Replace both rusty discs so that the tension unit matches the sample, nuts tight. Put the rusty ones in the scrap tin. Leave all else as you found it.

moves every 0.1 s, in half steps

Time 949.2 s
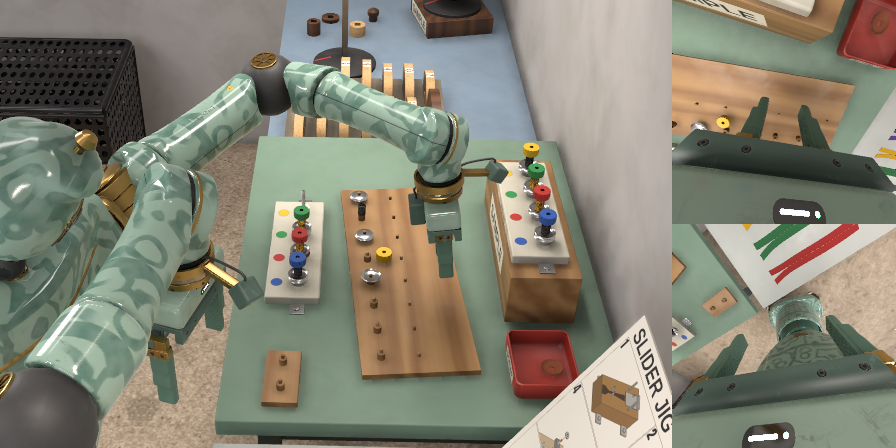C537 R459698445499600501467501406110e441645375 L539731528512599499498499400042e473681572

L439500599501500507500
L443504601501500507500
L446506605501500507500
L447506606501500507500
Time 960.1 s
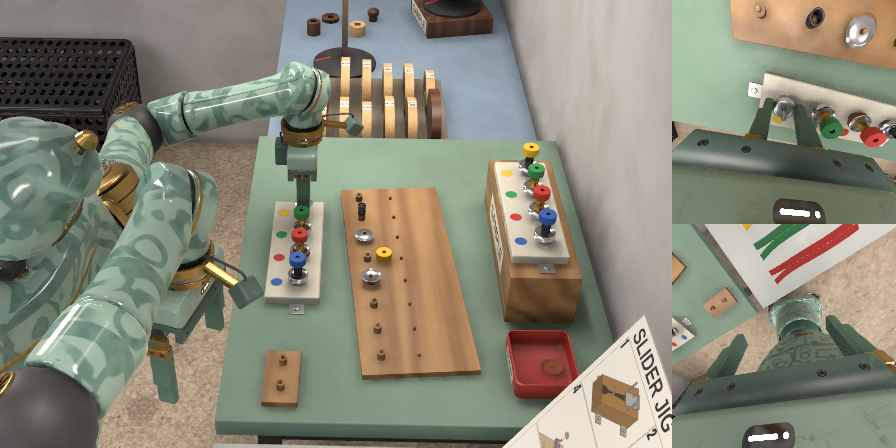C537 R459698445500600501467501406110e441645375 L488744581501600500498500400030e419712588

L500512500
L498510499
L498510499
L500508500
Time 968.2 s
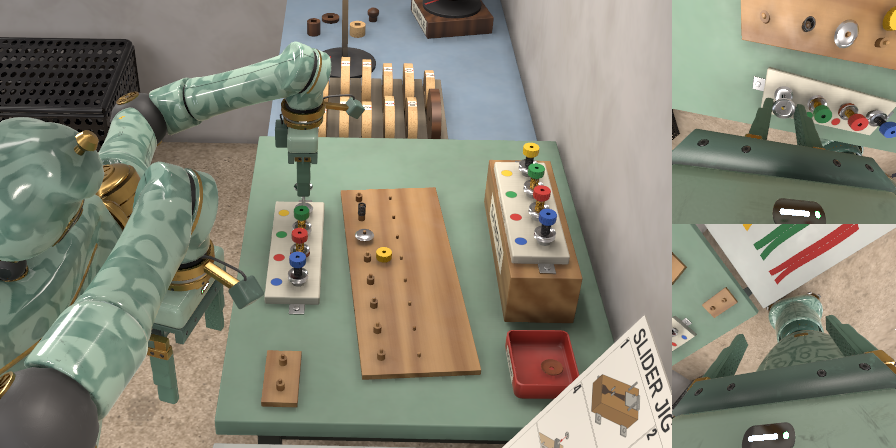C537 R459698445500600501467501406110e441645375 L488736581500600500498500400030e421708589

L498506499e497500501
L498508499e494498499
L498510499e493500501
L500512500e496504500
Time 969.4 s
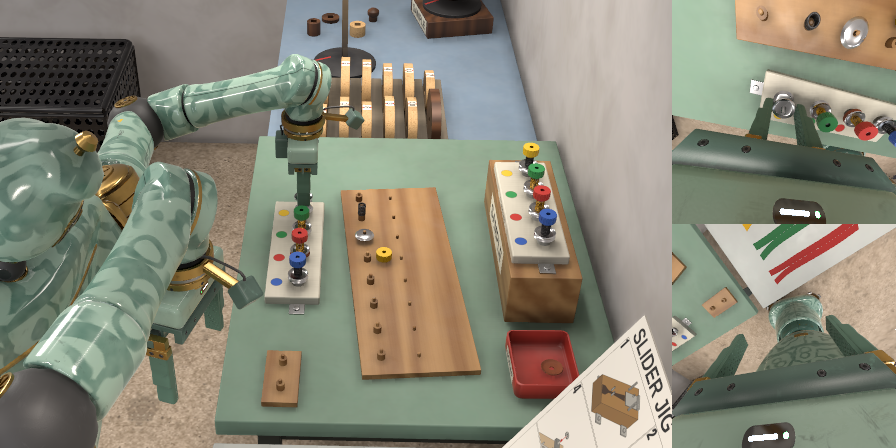C537 R459698445500600501467501406110e441645375 L488741581500600500498500400030e419710589

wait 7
L497502501
L498502499
hold
L499502497
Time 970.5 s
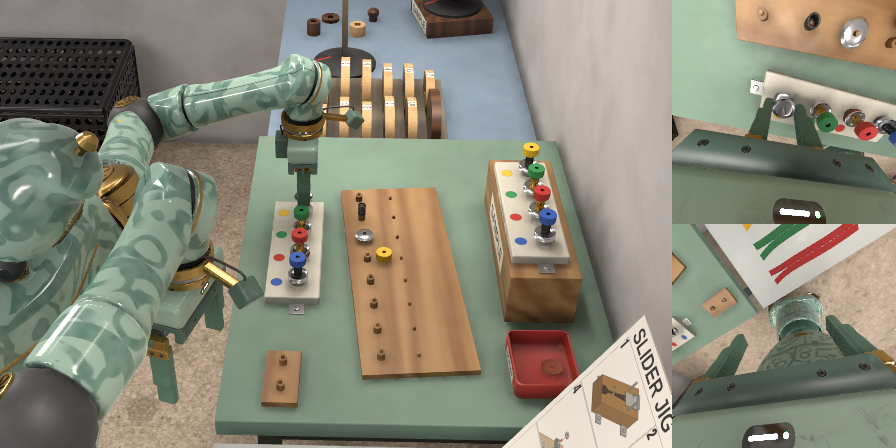C537 R459698445500600501467501406110e441645375 L488741581500600500498500400030e419710589

L500502496
L502502496
hold
L504502497
L503502499
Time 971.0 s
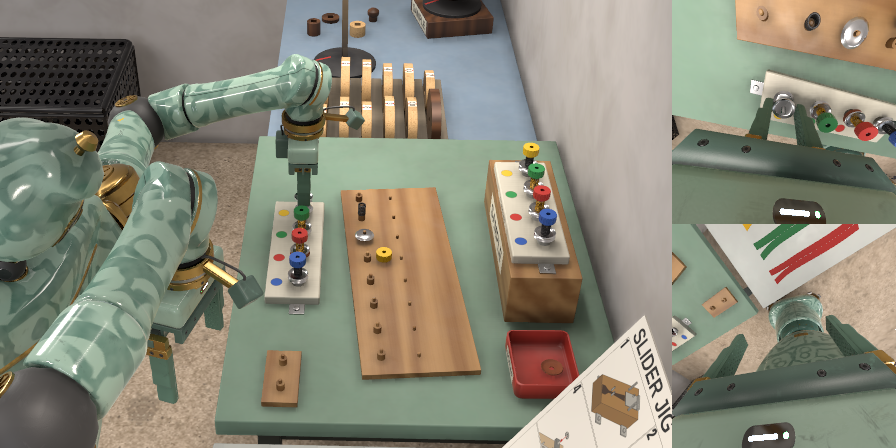C537 R459698445500600501467501406110e441645375 L488741581500600501498501400030e420709589

L500500500500500500500
L502500501
hold
hold
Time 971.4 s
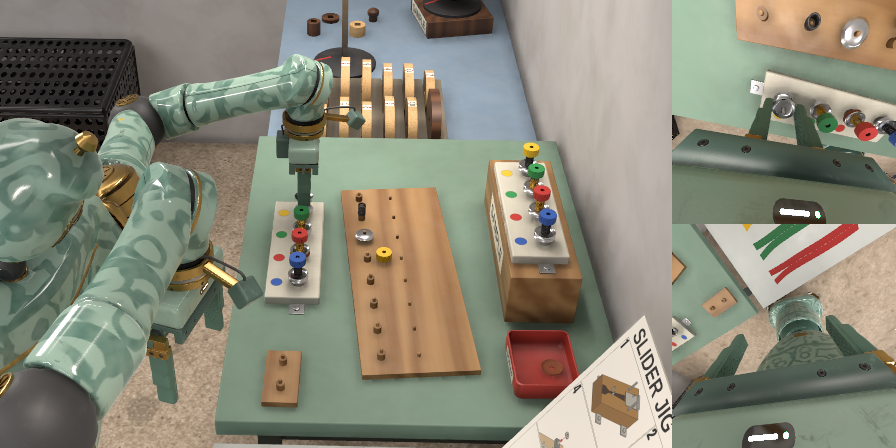C537 R459698445500600501467501406110e441645375 L489741581499600501498501400030e420709589

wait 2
L503502499
L500502500499500497500
L498502499
L499502497
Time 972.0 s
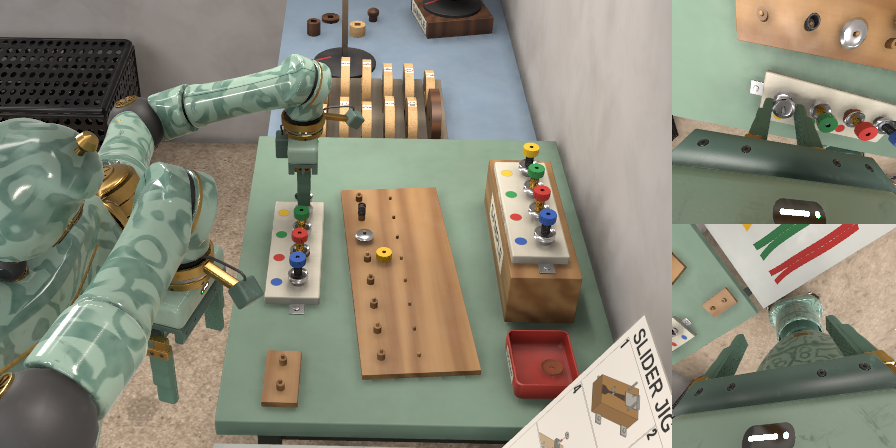C537 R459698445500600501467501406110e441645375 L489741581501600501498501400030e419710589

hold
L502502496
hold
L504502497
hold
L504502500
L500500500500500500500
L502502501
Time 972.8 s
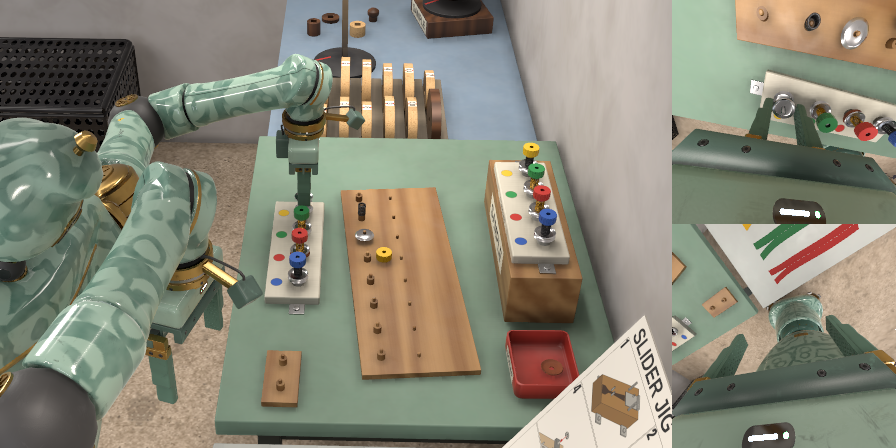C537 R459698445500600501467501406110e441645375 L489741581500600501498501400030e420709589

hold
hold
hold
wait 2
L504502502
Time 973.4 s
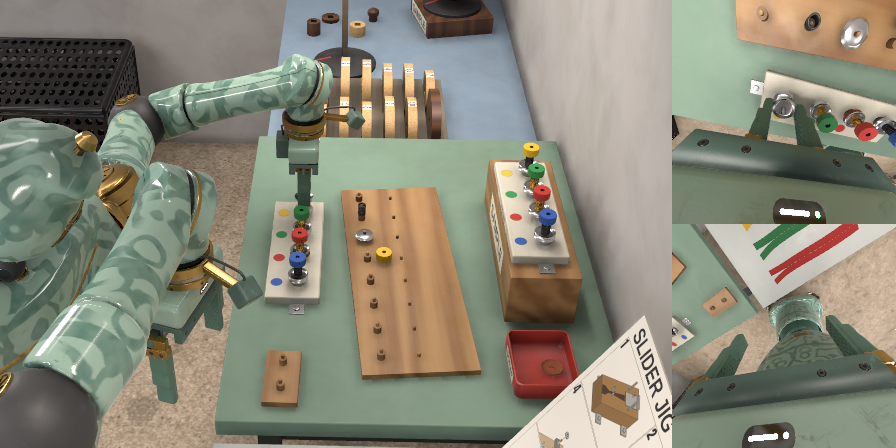C537 R459698445500600501467501406110e441645375 L489741581500600501498501400030e420709589

L502502501498502499500
L500502500
hold
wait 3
L499502497
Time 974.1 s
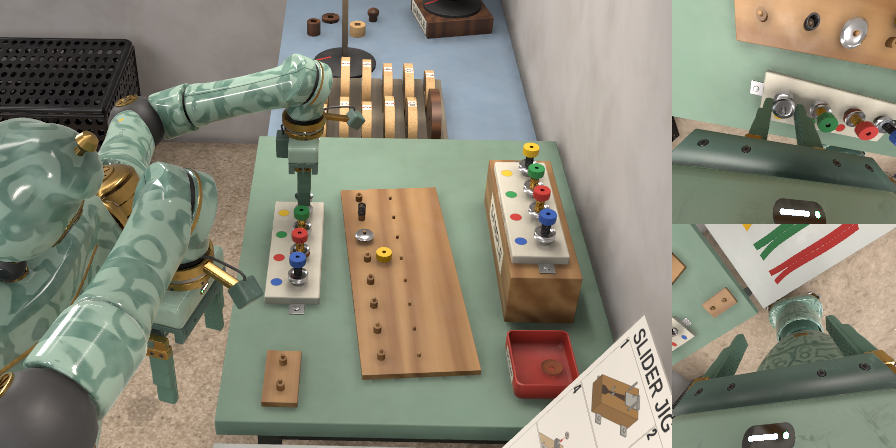C537 R459698445500600501467501406110e441645375 L489741581500600500497500400030e420709589

hold
L498502499
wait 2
L500502500
L502502501
L501502498
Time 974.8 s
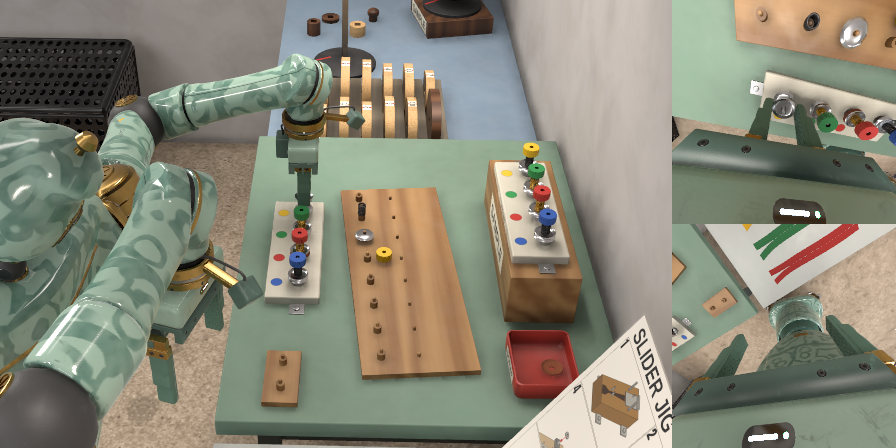C537 R459698445500600501467501406110e441645375 L489741581500600500497500400030e420709589

L502502496
hold
hold
L501500494
hold
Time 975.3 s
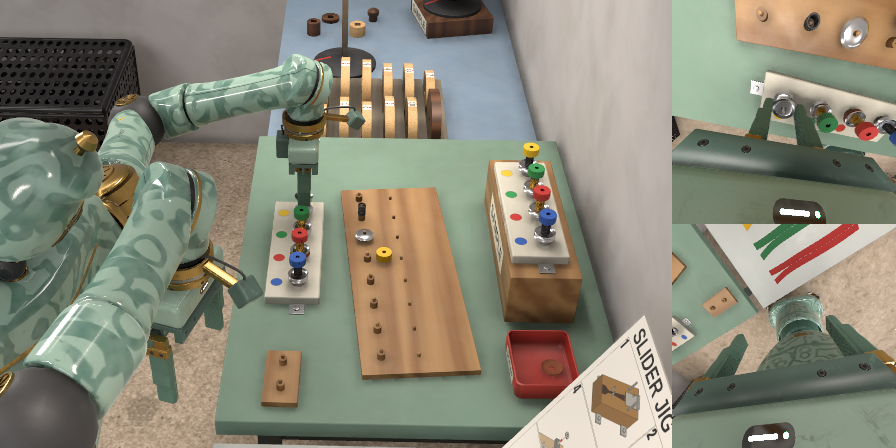C537 R459698446500600501467501406110e441645375 L489741581500600501498501400030e420709589

L498502495
L497502496
L496500498498500499500
L498500499
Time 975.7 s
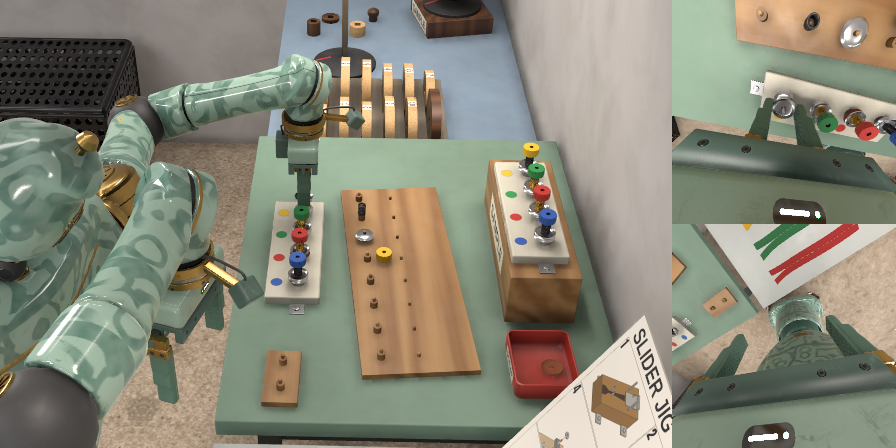C537 R459698445500600501467501406110e441645375 L488741581500600501497501400030e419709589

L499500502
L500502500
L499502497
L499502497
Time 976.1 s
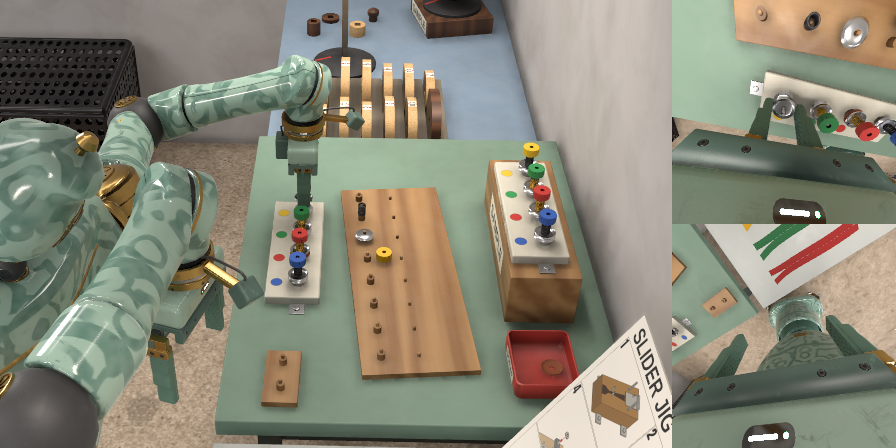C537 R459698445500600501467501406110e441645375 L488741581500600500497500400030e419710589

L498502499
hold
L500502500
L500502500501502498500
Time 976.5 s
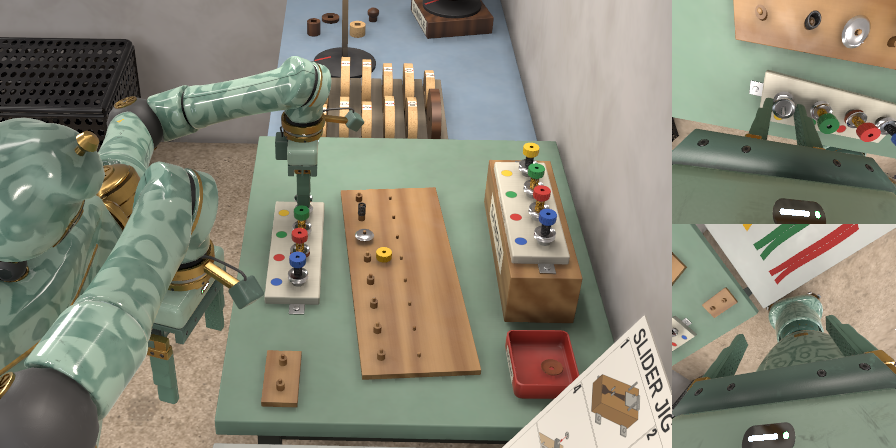C537 R459698445500600501467501406110e441645375 L488742581500600500497500400030e419710589

L500502500
L498502499499500497500
L500502500499500497500
L500502500
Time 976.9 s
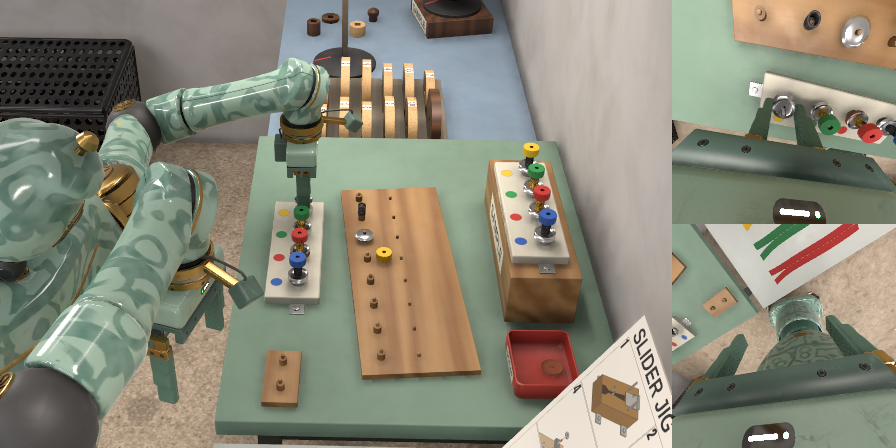C537 R459698445500600501467501406110e441645375 L488742581502600500497500400030e418711589

L500502500501500498500
L500502500
L500502500499500497500
L500502500499500497500
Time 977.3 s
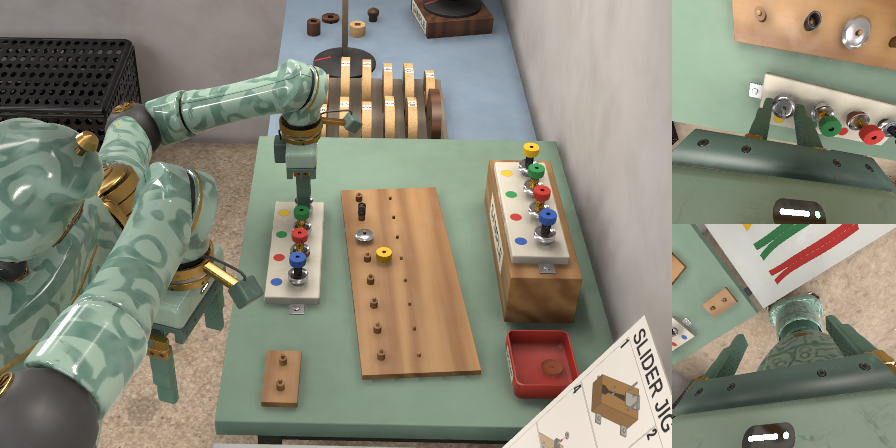C537 R459698445500600501467501406110e441645375 L489743581503600500497500400030e418712588

L501502498
L501502498
L500504500499500497500
hold
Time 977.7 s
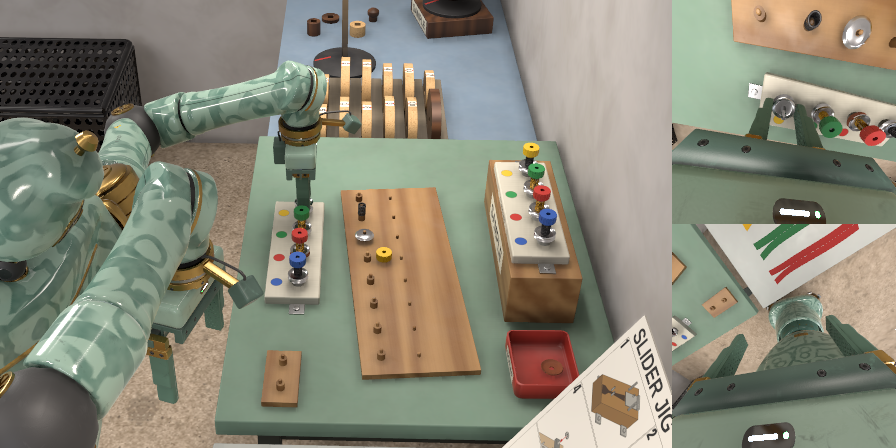C537 R459698445500600501467501406110e441645375 L489743581504600500497500400030e418713588

L500502500
L501502498501500498500
hold
L498502499
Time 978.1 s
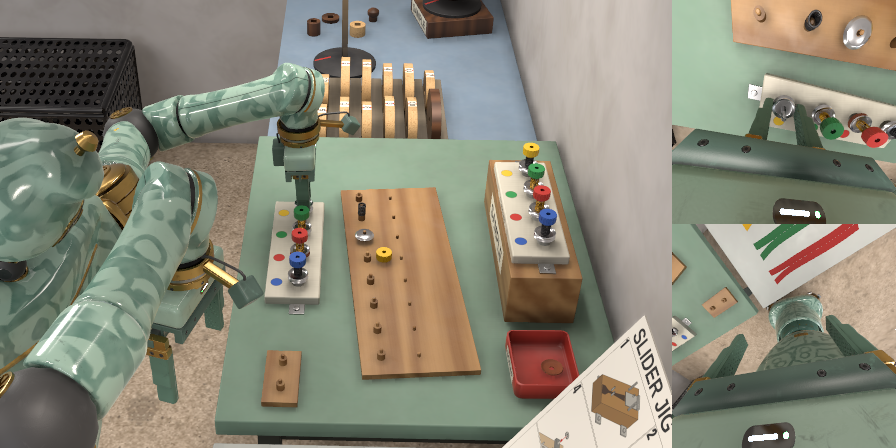C537 R459698445500600501467501406110e441645375 L489744581505600500497501400030e417714588

L498502499
L500502500
L500502500499500497500
L500502500
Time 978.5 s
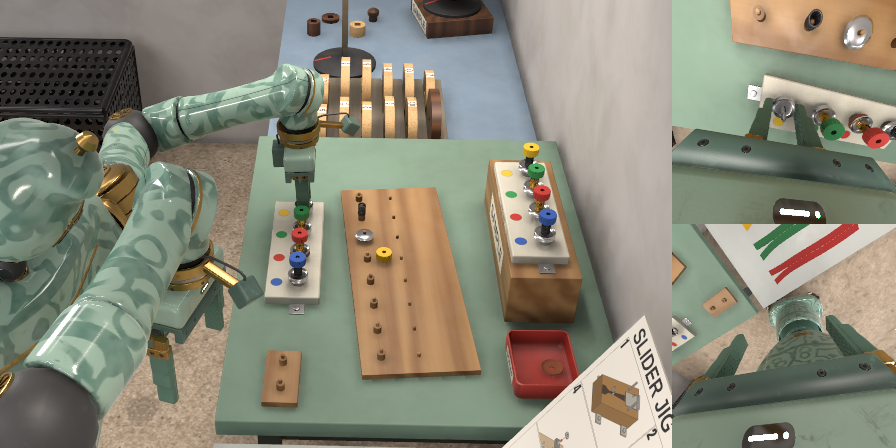C537 R459698445500600501467501406110e441645375 L489744581506600500497500400030e417715588

L500504500
L500502500501500498500
L501502498
L501504498
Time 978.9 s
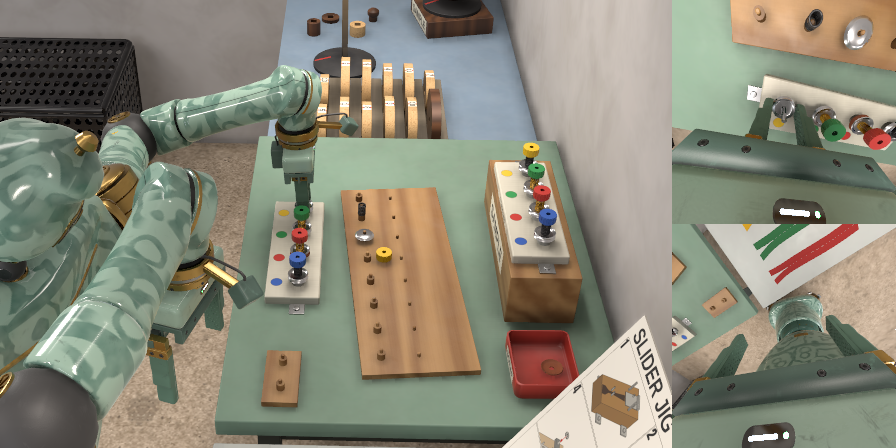C537 R459698445500600501467501406110e441645375 L489745581508600500497501400030e416716587

hold
L500504500499500497500
hold
L500502500
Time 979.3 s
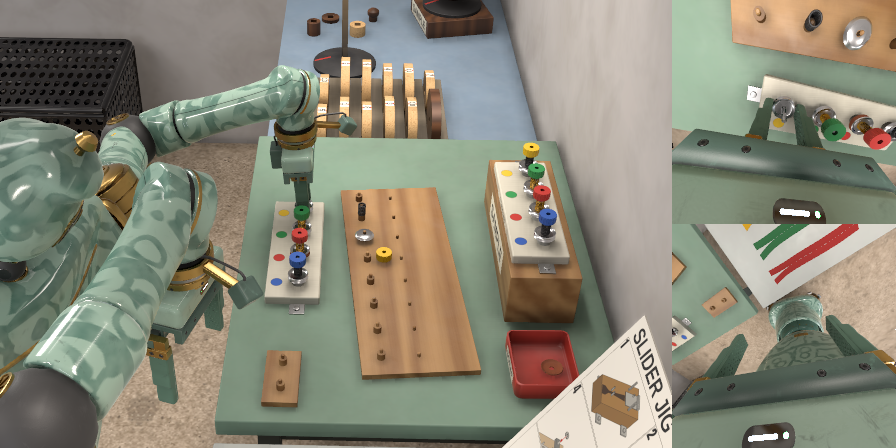C537 R459698445500600501467501406110e441645375 L489745581509600500497500400030e416717587

hold
L500500500
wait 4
L500500500500500500512
hold
hold
hold
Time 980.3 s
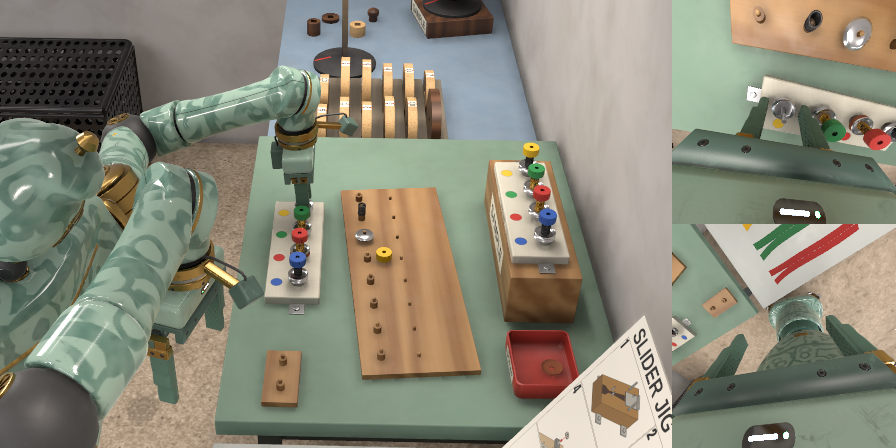C537 R459698445500600501467501406110e441645375 L489745581508600500497500400042e416717587

L500492500
L500484500
L500470500
L500452500
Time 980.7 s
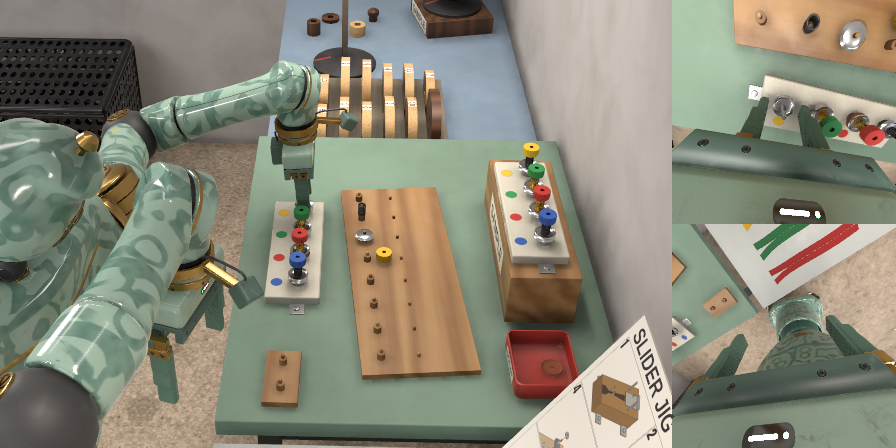C537 R459698445500600501467501406110e441645375 L489742581509600500497500400042e416714588

L510448498
L531454495
L558472495500500504500
L581492494501500507500
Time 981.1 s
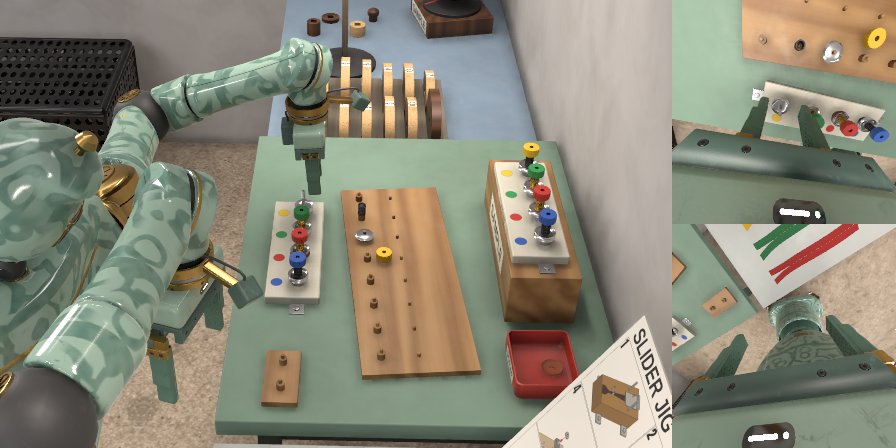C537 R459698445500600501467501406110e441645375 L495733581507600500497500400042e424706590

L589514493501498507500
L580532491501498507500
L556538495
L530534497501500503500
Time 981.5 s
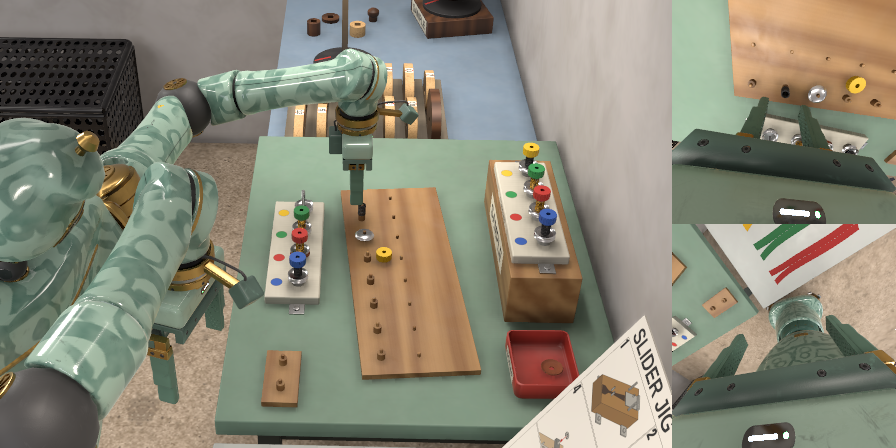C537 R459698445500600501467501406110e441645375 L511738579501600500498500400042e440701589

L511524501
hold
hold
L498498499500500500500
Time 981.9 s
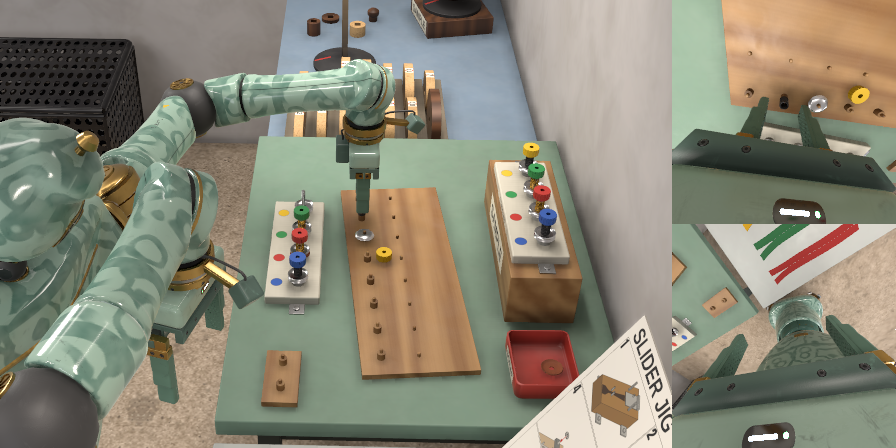C537 R459698445500600501467501406110e441645375 L513741579501600500498500400042e441701589

hold
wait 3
L500506500
L500514500
L500516500
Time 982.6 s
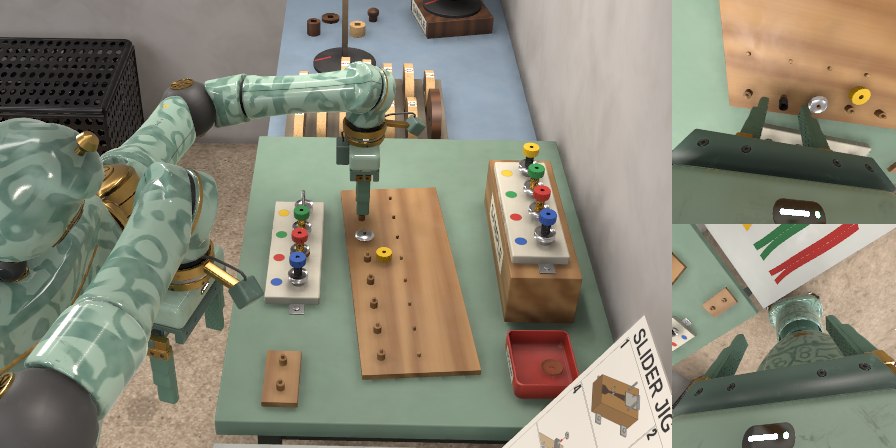C537 R459698445500600501467501406110e441645375 L513743579500600500498500400042e441702589

L498514499
L498508499
L498504499
hold
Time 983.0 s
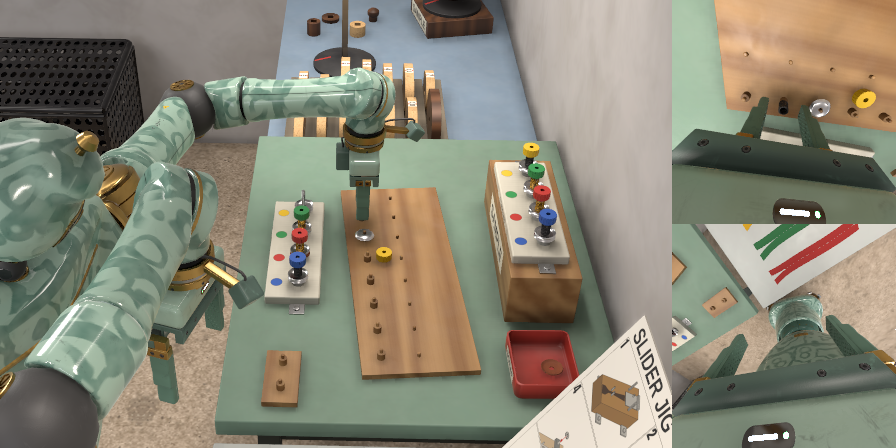C537 R459698445500600501467501406110e441645375 L513745579501600500498500400042e441702589

L500500500
L499500502500500500465
hold
hold
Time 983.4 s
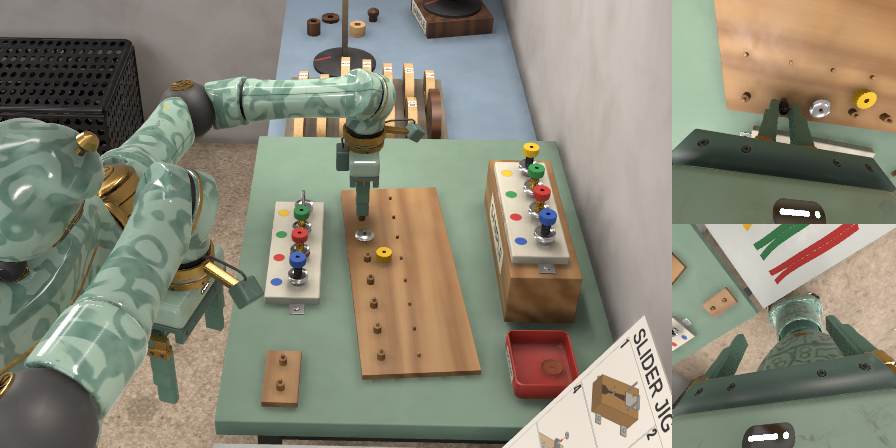C537 R459698445500600501467501406110e441645375 L513745579500600500498500400012e441702589

hold
hold
hold
L498486499
L496472500
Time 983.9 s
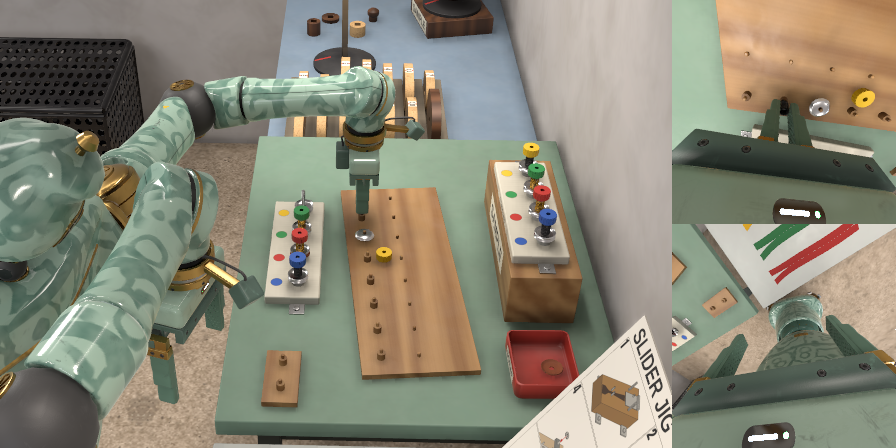C537 R459698445500600501467501406110e441645375 L513743579501600500498500400012e441702589

L479456501
L458444504
L433442505
L416450507
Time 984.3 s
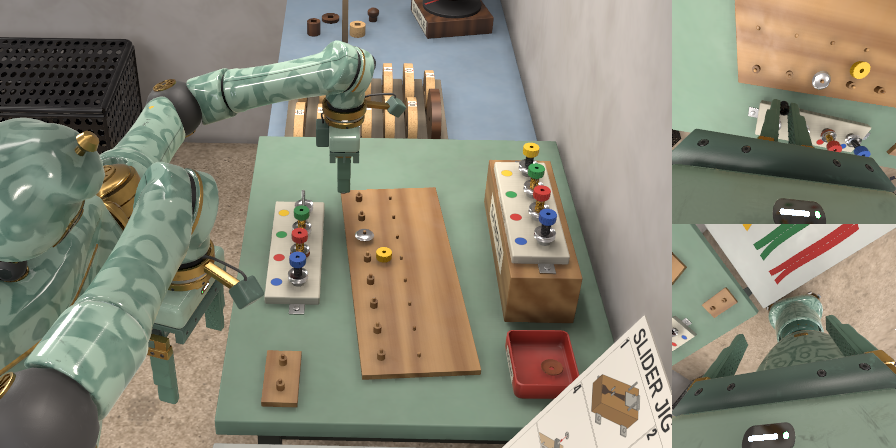C537 R459698445499600501467501406110e441645375 L503733580501600501498501400012e435702590

L411470507
L418490508
L444510505
L472520502
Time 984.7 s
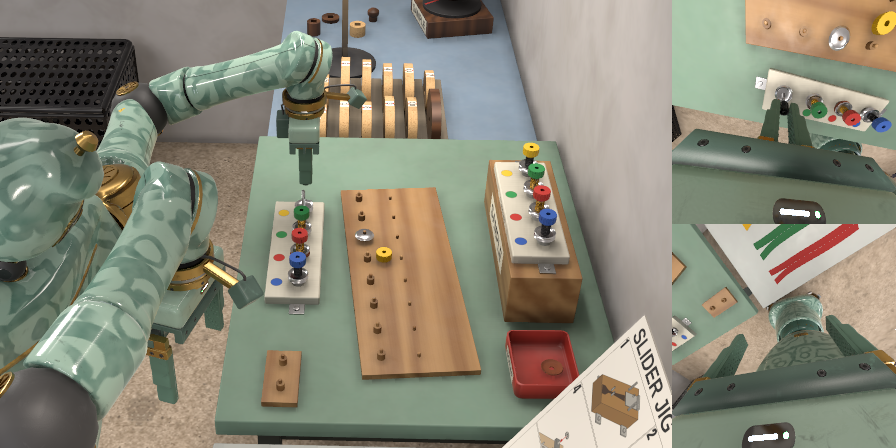C537 R459698445500600501467501406110e441645375 L489732581501600500498500400012e421704590

L491516500e492516498
hold
hold
L498500499
hold
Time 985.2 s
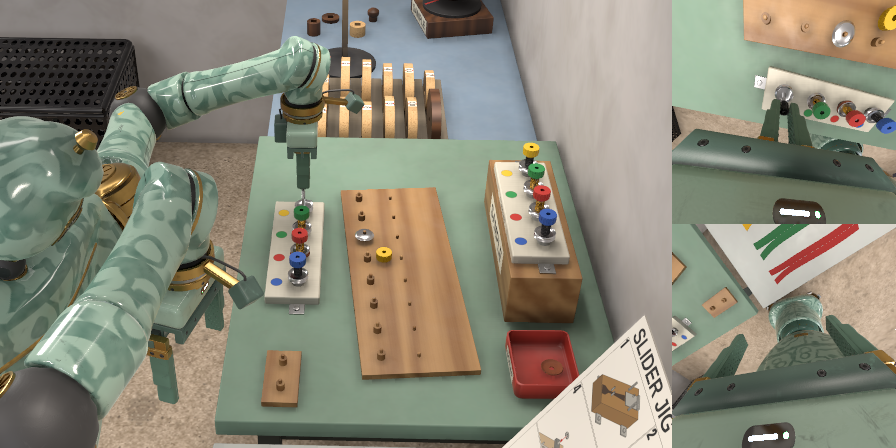C537 R459698445500600501467501406110e441645375 L488733581500600500498500400012e420706590

hold
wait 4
L497504501
L497508501
L498510499
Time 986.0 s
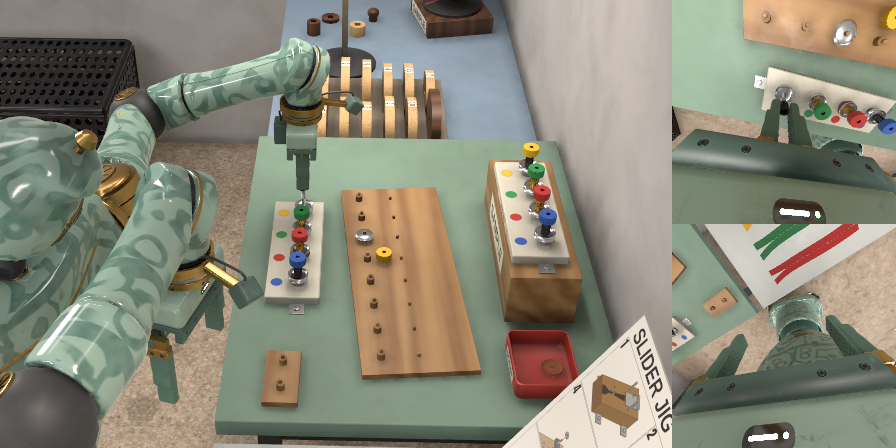C537 R459698445500600501467501406110e441645375 L488734581500600500498500400012e420706590

L500510500
L500510500
L500512500
L498512499
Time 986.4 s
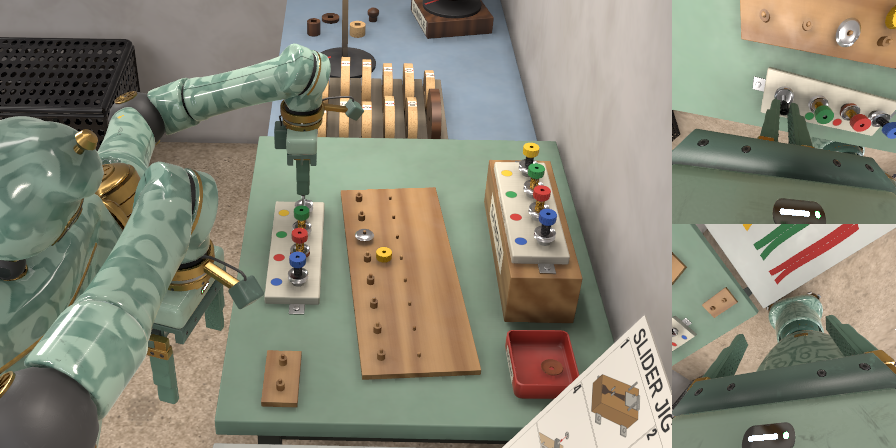C537 R459698445500600501467501406110e441645375 L488737581500600500498500400012e420708589

L498510499
L498510499
L500510500
L500512500
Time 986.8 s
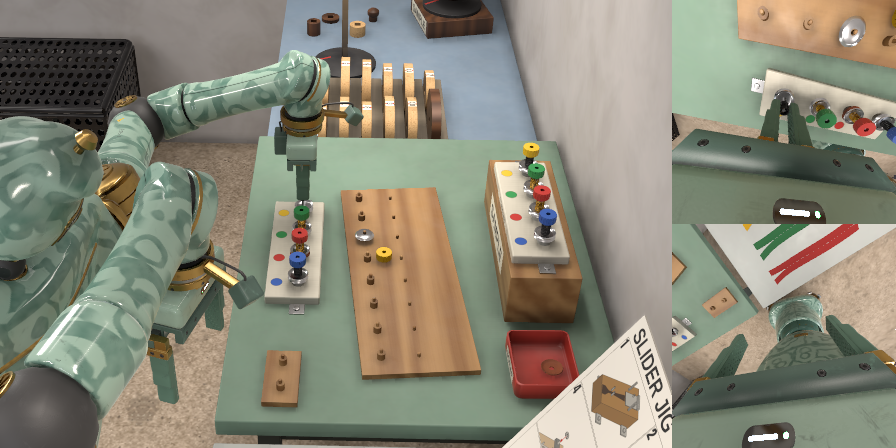C537 R459698445500600501467501406110e441645375 L488739581500600500498501400012e420710589

L498512499
L498510499
L500510500
L500510500
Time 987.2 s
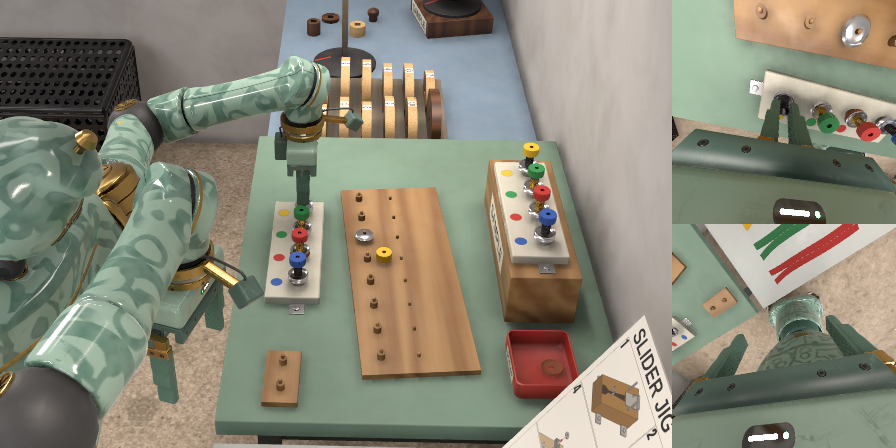C537 R459698445500600501467501406110e441645375 L488742581500600500498500400012e419711589

L498508499
hold
hold
L500500500500500500529
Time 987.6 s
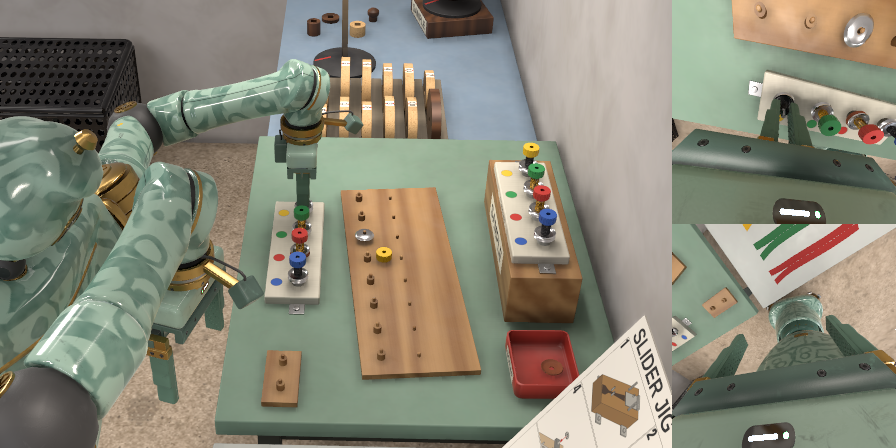C537 R459698445500600501467501406110e441645375 L488743581501600501498501400012e419712589

hold
hold
hold
L497498501
L499494502
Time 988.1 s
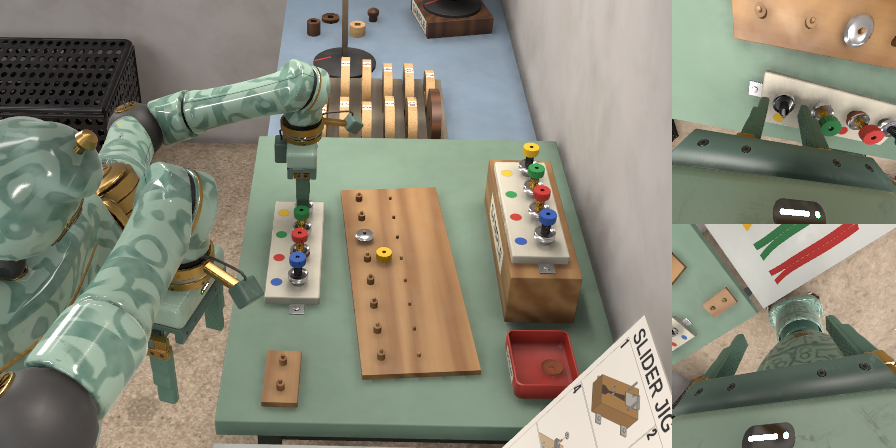C537 R459698445500600501467501406110e441645375 L488743581501600501498501400041e419712589

L500486500
L500474500
L500462500
L513458487e523476507
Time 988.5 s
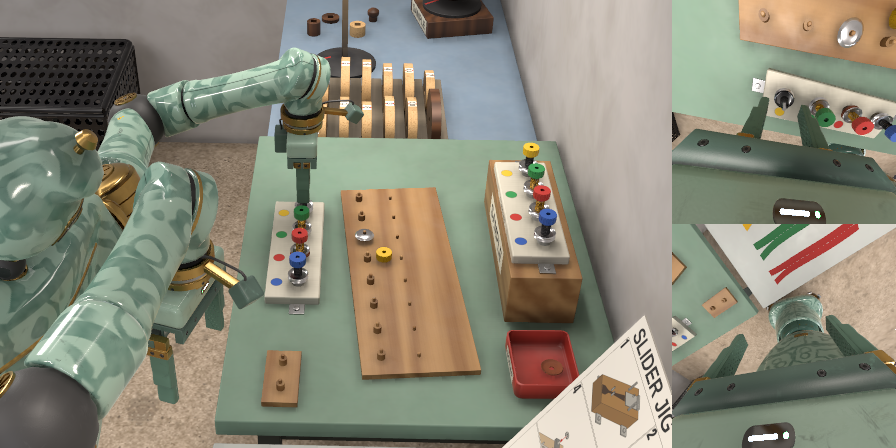C537 R459698445500600501467501406110e441645375 L488737581501600501498501400041e420708589

Re499500502 L534460468e544472506
L559472449
L578484434
L587496425
